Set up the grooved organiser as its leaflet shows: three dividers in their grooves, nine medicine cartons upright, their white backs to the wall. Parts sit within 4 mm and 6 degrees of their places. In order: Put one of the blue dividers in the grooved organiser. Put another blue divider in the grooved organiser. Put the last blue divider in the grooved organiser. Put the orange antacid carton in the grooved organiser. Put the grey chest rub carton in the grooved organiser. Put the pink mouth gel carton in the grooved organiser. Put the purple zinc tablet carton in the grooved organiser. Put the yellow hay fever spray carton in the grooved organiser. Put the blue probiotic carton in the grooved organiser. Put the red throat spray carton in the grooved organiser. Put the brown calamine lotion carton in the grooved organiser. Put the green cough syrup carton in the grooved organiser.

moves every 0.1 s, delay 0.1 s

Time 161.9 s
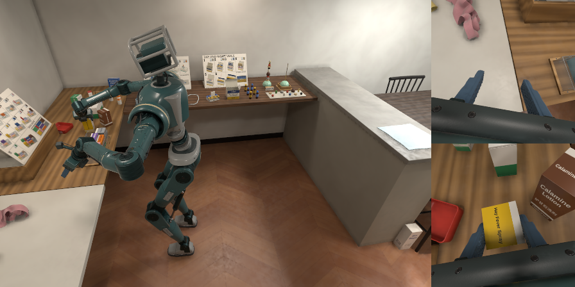C535 R279726633479578559595501533055e355666635 L330700472438578511518500598066e424647421

R500500500500500500490
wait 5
R500497500
R500492500
R500483499500497500500
R500476498500494500500
R500471496500489500500
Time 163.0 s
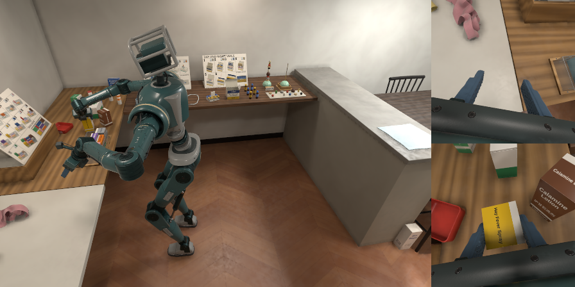C535 R279723633478578559594501534055e355664637 L330700472438578511518500598066e424647421

R501471493500484500500
R503473490500481500500
R504476487500480499500
R504478485500480499500
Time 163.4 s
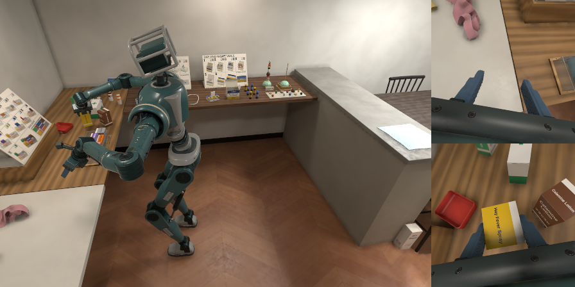C535 R280711630466578553585501553055e358658646 L330700472438578512518500598066e424647421

R505481483500480500500
R506483482500480500500
R507486481500480500500
R507488480500481500500
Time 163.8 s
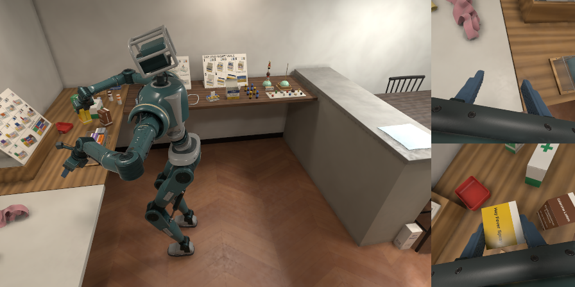C535 R282703623453578541566500575055e361654653 L330700472438578512518500598066e424647421

R508490480500481500500
R508491480500480500500
R509492479500480500500
R509494479500481500500
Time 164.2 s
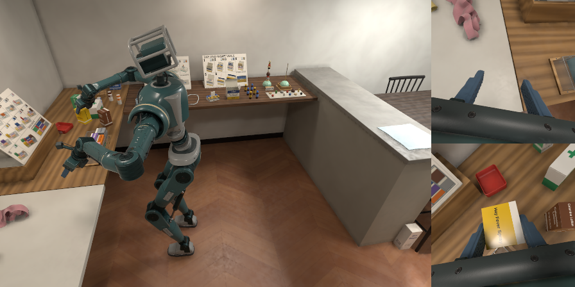C535 R285699614443578526541500591055e364652658 L330700472438578512518500598066e424647421

R509495479500481500500
R509495479500480500500e505496508
R509495479500480500500e507495506
R509497479500480499500e505497506
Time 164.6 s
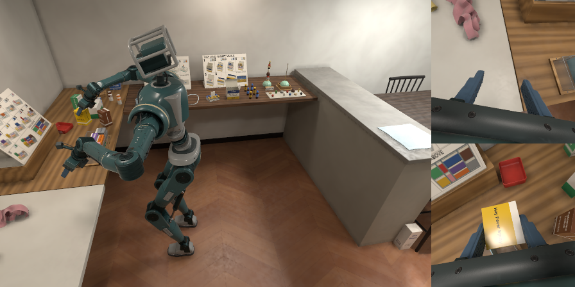C535 R289696605438578509514500599055e367651662 L330700472438578511518500598066e424647421

R510498479500480499500e505499506
R510498479500481500500
R511498479500481500500
R511499479500480500500
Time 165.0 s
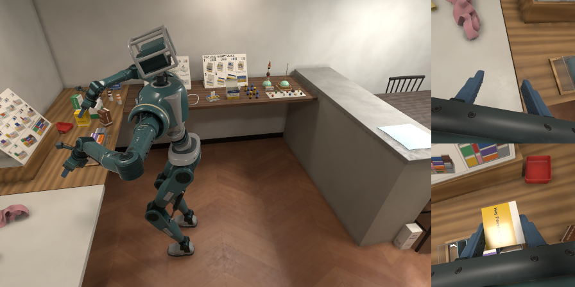C535 R293695596439579491485500599055e369650664 L330700472438578511518500598066e424647421

R511499479500480500500
R511500479500480500500
R511500479500480500500
R511500479500480500500
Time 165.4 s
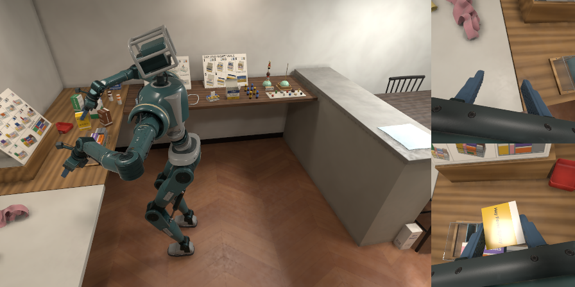C535 R297695588444579474457499590055e370651665 L330700472438578511518500598066e424647421

R512500479500481500500
R512500479500481500500
R512500479500480500500
R512501479500480499500
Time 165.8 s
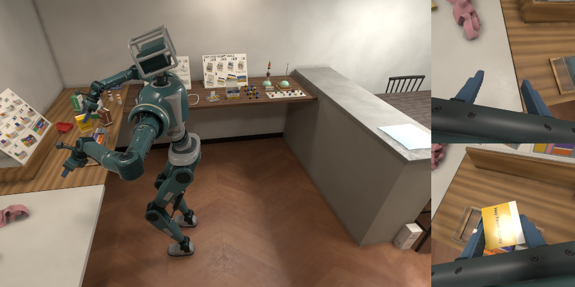C535 R302695579454579459433499575055e369652664 L330700472438578511518500598066e424647421

R513501479500480499500e494499493
R513501479500480500500
R513501479500481501500
R514502479500481500500
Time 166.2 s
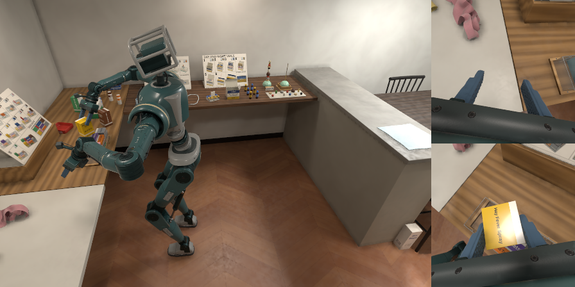C535 R308696569470579447413500549055e366653660 L330700472438578511518500598066e424647421

R515502479500480500500
R515501478500480500500
R515502478500480500500
R515504477500480500500
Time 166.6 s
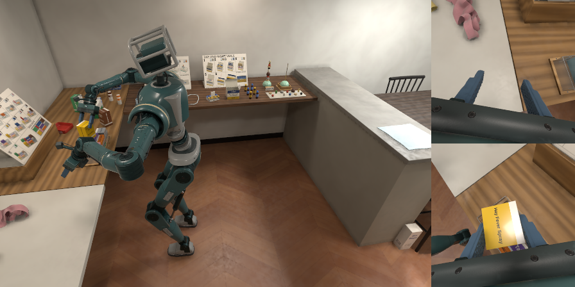C535 R314696561484579441403500526055e363655656 L330700472438578511518500598066e424647421

R515505477500481500500
R515507477500481500500
R514508479500483501500
R510509485500487501500
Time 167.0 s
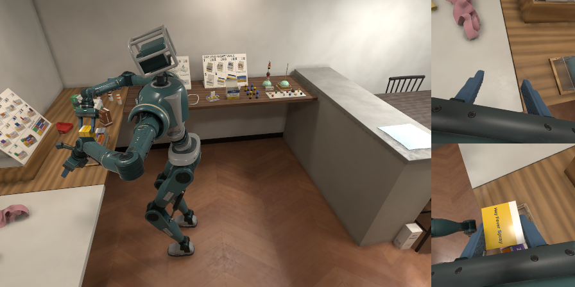C535 R321699550504579439400500494055e358659646 L330700472438578511518500598066e424647421

R506508492500492500500
R503505497500496500500
hold
hold
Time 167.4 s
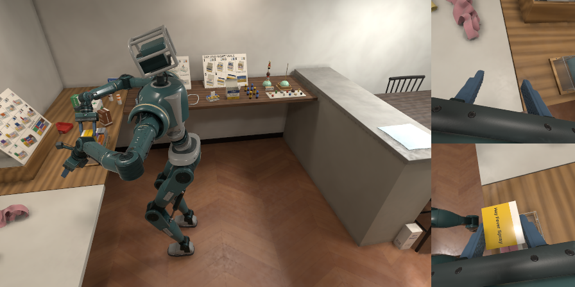C535 R323702546510579439401499484055e357661644 L330700472438578511518500598066e424647421

hold
R499501499500500499500
R498502497499500498500
R499506497
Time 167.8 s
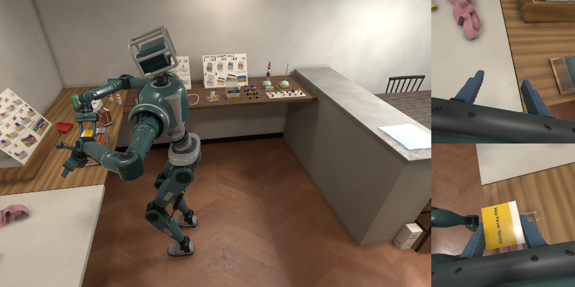C535 R323702546510579440401500483055e357661644 L330700472438578511518500598066e424647421

R499511499
R500517501
R500519501
R499517500
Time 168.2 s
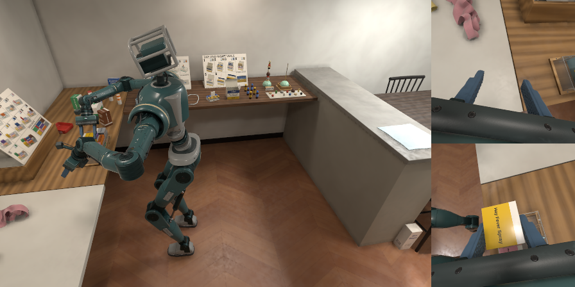C535 R323708546511578439401501483055e357665643 L330700472438578511518500598066e424647421

R499513500
R500509500
R501507500
hold
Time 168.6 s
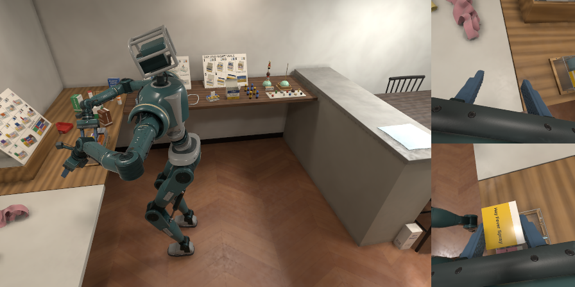C535 R322713546511578439401501483055e357667642 L330700472438578511518500598066e424647421

hold
hold
R500506500
R500513500
R501520501
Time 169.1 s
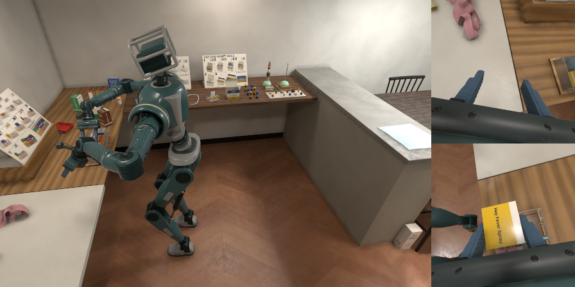C535 R322714546511578439401501483055e357667642 L330700472438578511518500598066e424647421

R502521501
R502520500
R501515500
R500510500
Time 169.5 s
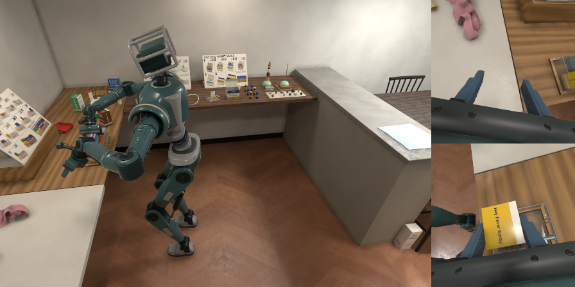C535 R323722546511578439401501483055e358672642 L330700472438578511518500598066e424647421

R500506500
R500503500
hold
hold
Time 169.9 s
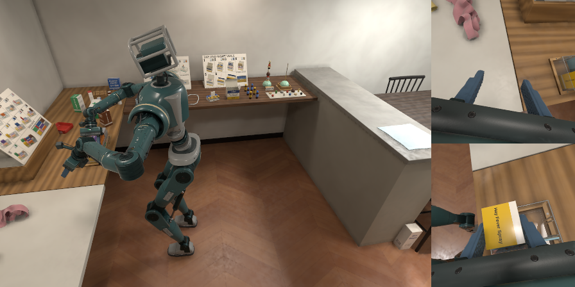C535 R323725546511578439401501483055e359673641 L330700472438578511518500598066e424647421

R500501500500500500510
hold
hold
R500500500
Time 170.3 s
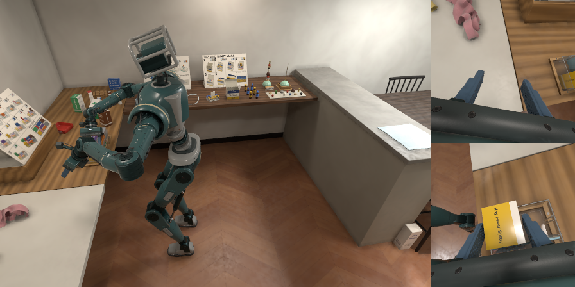C535 R323726546511578438401501483065e359674642 L330700472438578511518500598066e424647421

R500498500
R500496500
R500489500
R501482500
R499473502500501500500
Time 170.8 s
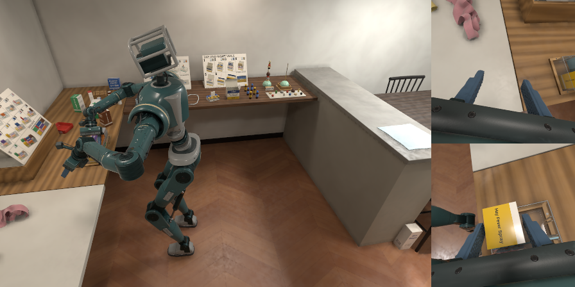C535 R323722546511578438401501483065e358671642 L330700472438578511518500598066e424647421

R497466506500503500500
R493462515500506500500e502477516
R487465528500510500500
R482475539500513499500
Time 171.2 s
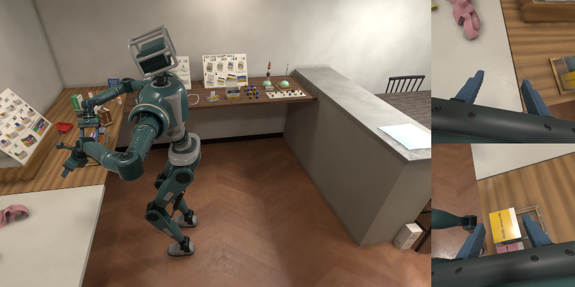C535 R322710549508578438401500488065e359665646 L330700472438578512518500598066e424647421

R479487546500515499500
R478495547500514500500
R479498545500513500500
R483500537500510500500
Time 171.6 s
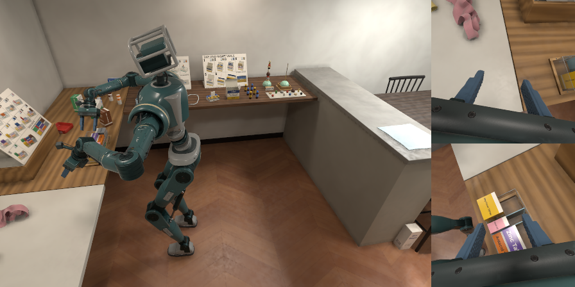C535 R314703567496578438400501508065e365661658 L330700472438578512518500598066e424647421

R488500526500507500500
R494500515
R498500505
hold
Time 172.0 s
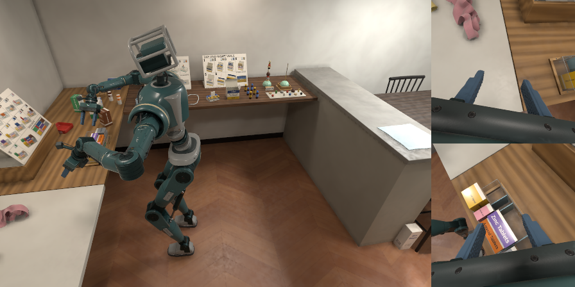C535 R308703579489578438402501519065e370661664 L330700472438578512518500598066e424647421

hold
hold
B501499499
B503497497
B507493494
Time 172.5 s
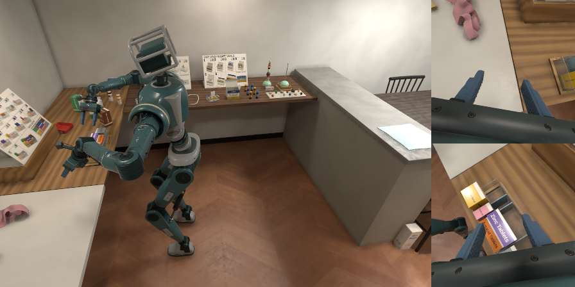C535 R308703579489578438402501519065e370661664 L330700473438578512518500598066e424647421

B512488491
B516484488
B520480485
B523477482
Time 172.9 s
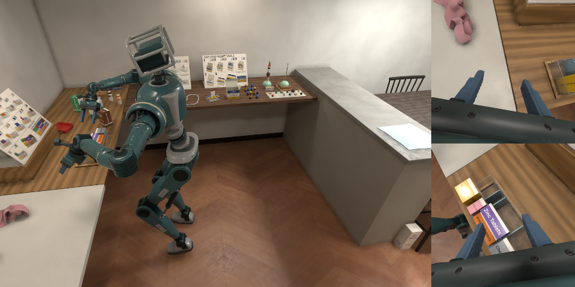C535 R305703587488578439402501521065e368661670 L324700480438578513521500598066e416647426

B526473480
B529470478
B531468476
B533466474
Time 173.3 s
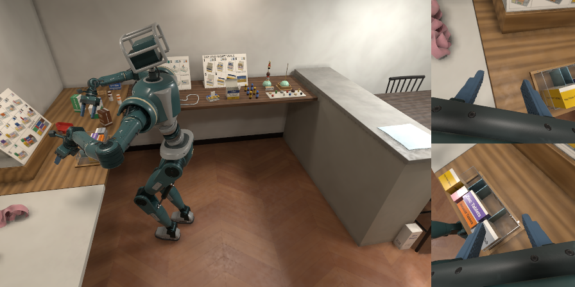C535 R297703606484578440404501527065e364661686 L310700498439578517526500596066e399647439

B535463472
B537461471
B538460470
B539460470
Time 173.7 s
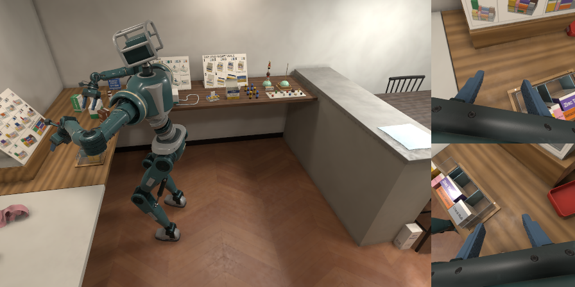C535 R287703633479578441406501534065e361661707 L292700525441578521534500594066e376647459

R500500500 B539459469
B539459469
B538460470
B537462471
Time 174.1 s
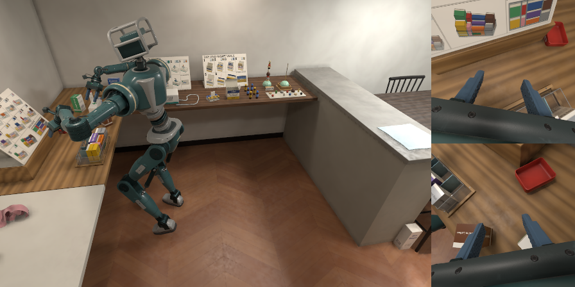C535 R278703669473578443410501544065e360661737 L272700560443578527543500590066e346647489

B536463472
B534465473
B532467475
B530469477
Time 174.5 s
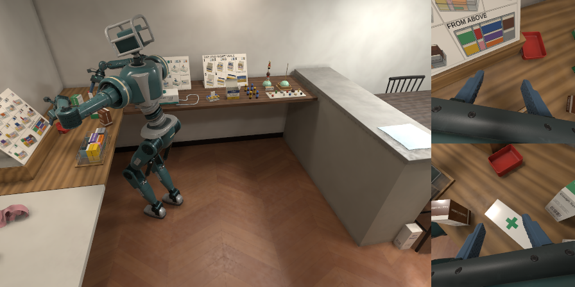C535 R274703694469578445413501550065e360661754 L260700586445578531550500587066e331647507

B527472479
B523476482
B520480484
B517483487
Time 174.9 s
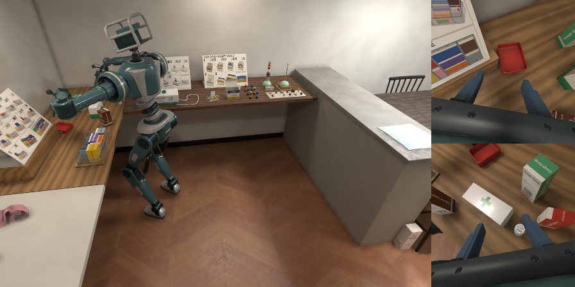C535 R272703717466578447417501555065e362661771 L251700610447578535555500583066e318647526

B513487490
B509491494
B505496497
hold
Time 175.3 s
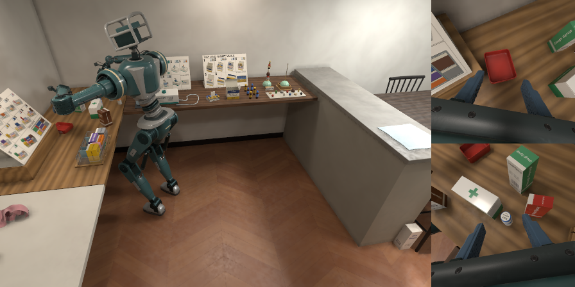C535 R272703728464578448419501558065e363661780 L248700622448578536558500582066e311647537

hold
hold
hold
hold
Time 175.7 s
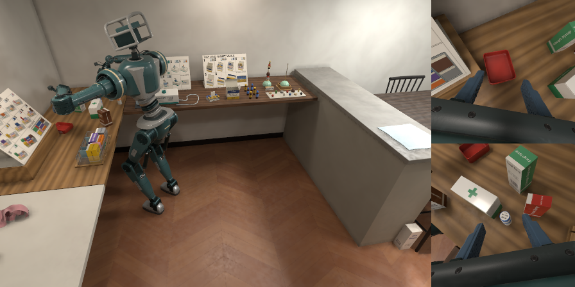C535 R272703728464578449419501558065e363661780 L248700622448578536558500582066e311647536

hold
R500501506500501500500
R500501515500503500500
R499503529500507500500
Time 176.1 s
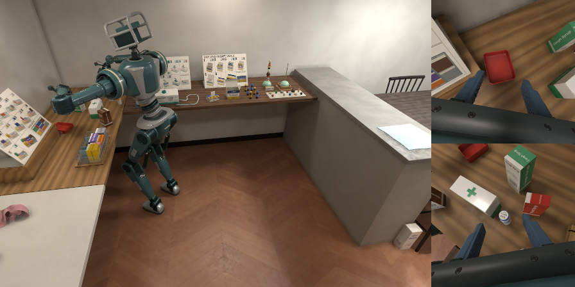C535 R272703730464578449419501559065e363661780 L247700622448578536558500582066e311647536

R499504540500510500500
R499505548500513500500
R498504551500514500500
R498504553501516500500
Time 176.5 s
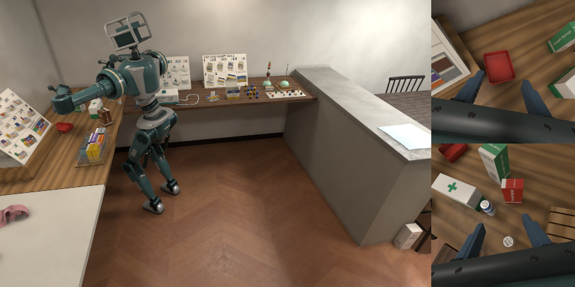C535 R271705747456578455429501571065e369661782 L247700622448578536558500582066e311647536

R498504553501517500500
R499505554500517500500
R499505554500517500500
R499505555501518500500
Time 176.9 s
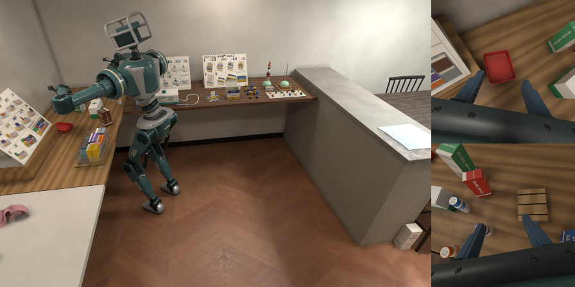C535 R271707769447578467448501585065e375661784 L247700622448578536558500582066e311647536

R499505554501517500500
R499505553500516500500
R499505553500516500500e498497499
R499504550501514500500
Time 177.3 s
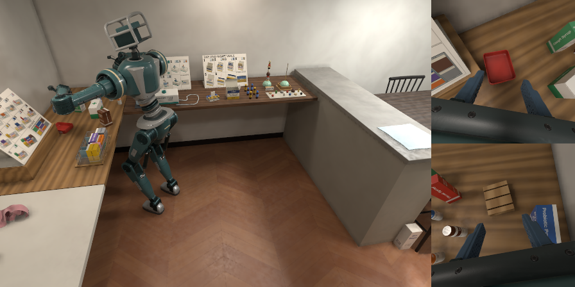C535 R271709792441578481471501596065e376661784 L247700622448578536558500582066e311647536

R499503545501512500500
R500504533501508500500
R500503521500505500500
R500501510
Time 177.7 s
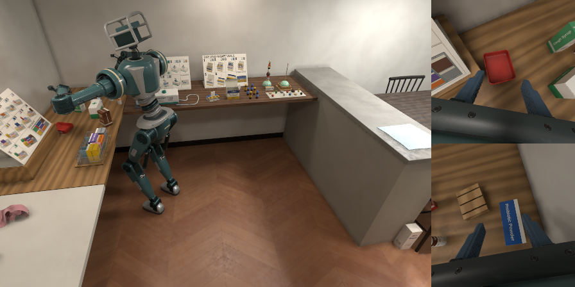C535 R271710809439578491485500599065e373661783 L247700622448578536558500582066e311647536

hold
hold
hold
R499504501
R498510502500500501500
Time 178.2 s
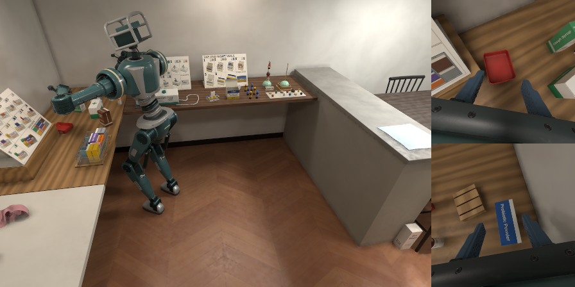C535 R271710811439578491486500599065e372661783 L247700622448578536558500582066e311647536

R496517502
R494521502500501501500
R493519501500501501500
R493516499
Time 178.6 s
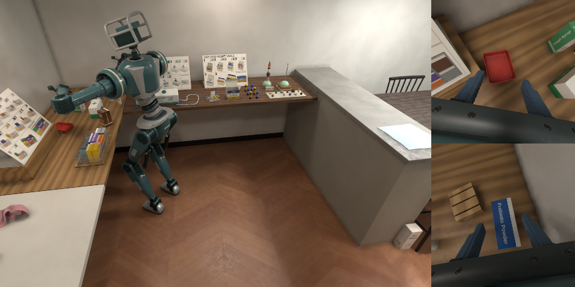C535 R269716812438578492487500599065e369664781 L247700622448578536558500582066e311647536

R495510499
R497507499
hold
hold
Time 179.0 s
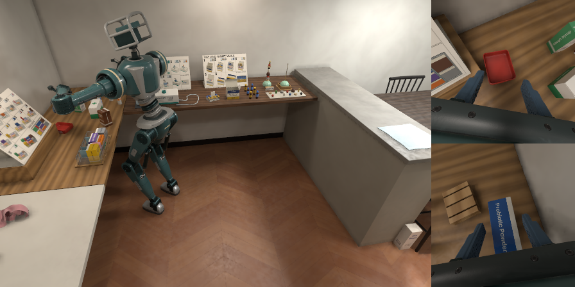C535 R267721811437577492487500599065e366667780 L247700622448578536558500582066e311647536

hold
R500500500500500500460
R500500500500500500460
R500500500500500500460
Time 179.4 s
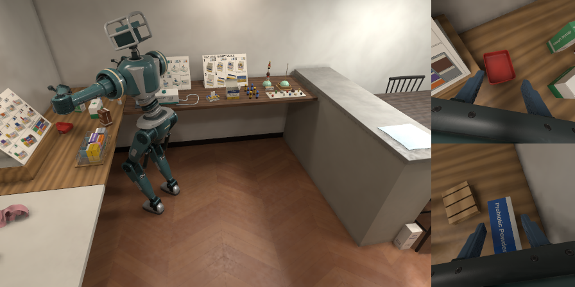C535 R267722811437577492487500599057e366667780 L247700622448578536558500582066e311647536

R500500500500500500460
R500500500500500500460
R500500500500500500490
R500500500500500500490
R500500500500500500490
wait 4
R500497500
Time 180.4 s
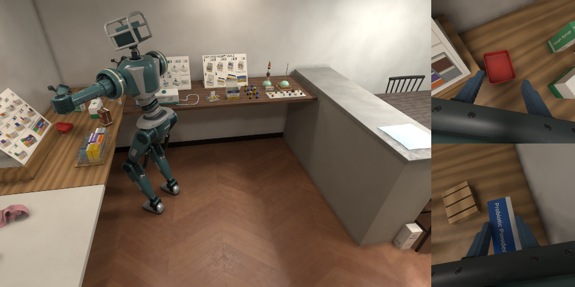C535 R267722811437577492487500599042e366667780 L247700622448578536558500582066e311647536

R500493500
R500484500
R500475500500499500500
R500465498500497500500
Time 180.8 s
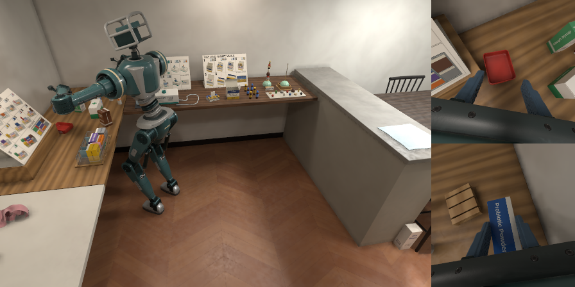C535 R267717811437577492487500599042e367666780 L247700622448578536558500582066e311647536

R500457495500495500500
R500451490500493500500
R500449484500492501500
R499453475500492501500
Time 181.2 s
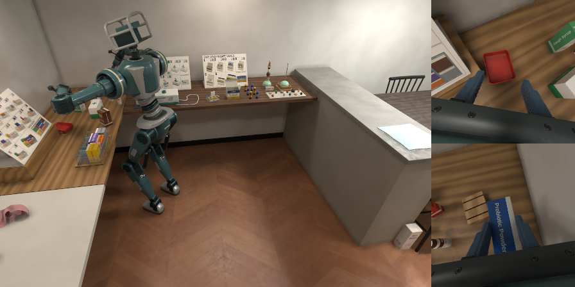C535 R267699808438578487479500598042e368659782 L247700622448578536558500582066e311647536

R498460465500491500500
R497473455500491500500
R496487449500492500500
R496496448500492500500
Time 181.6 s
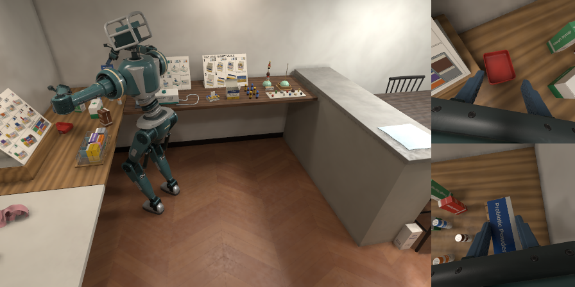C535 R266685793440577480467499595042e370652783 L247700622448578536558500582066e311647536

R496498451500493500500e501496501
R497500463499495500500
R499500477
R500500490
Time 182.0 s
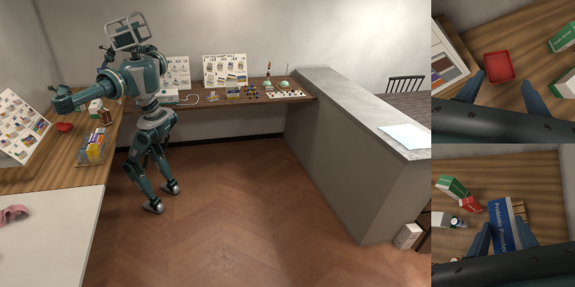C535 R264684775442577474459500591042e371651783 L247700622449578536558500582066e311648536

R500500497500499500500
hold
hold
B499500501
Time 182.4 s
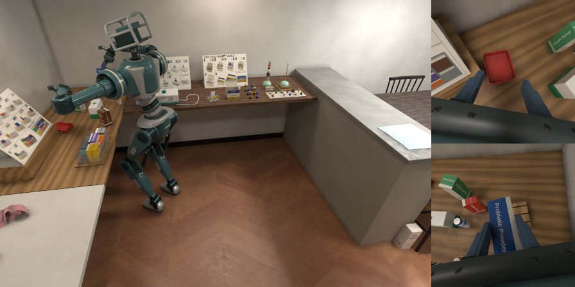C535 R264684773442577474459500591042e370651783 L247700622448578536558500582066e311648536

B496502507
B491505518
B484509532
B477512545
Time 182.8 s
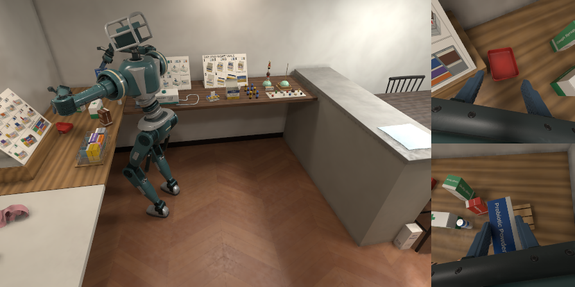C535 R262685767443577472455500590042e369652781 L250700616447578534555500584066e315648533

B472515556
B467516565
B463518572
B461519576
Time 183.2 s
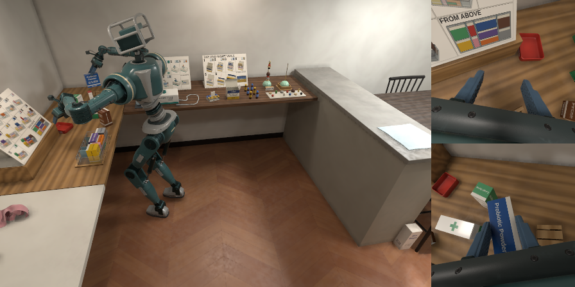C535 R251685729450578461439500579042e353652763 L270700578442578523537500593066e352648509

B460519578
B461518577
B462518575
B465517569
